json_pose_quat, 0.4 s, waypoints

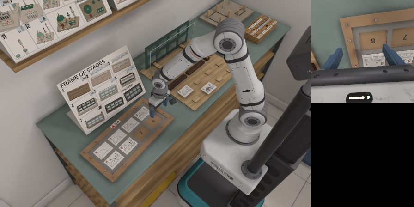R 442 195 82, 0 0 -100, -5 100 0, 93. Base. Camera -80 797 1129, 42 -46 -78, -72 -69 2
{"arm": {"position": [0.442, 0.195, 0.082], "rotation": [0.002, -0.023, 1.000, 0.002], "gripper": 0.093}, "base": [0.000, 0.000, 0.000]}

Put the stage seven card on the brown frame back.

{"arm": {"position": [0.449, 0.043, 0.080], "rotation": [0.001, -0.005, 1.000, -0.001]}}
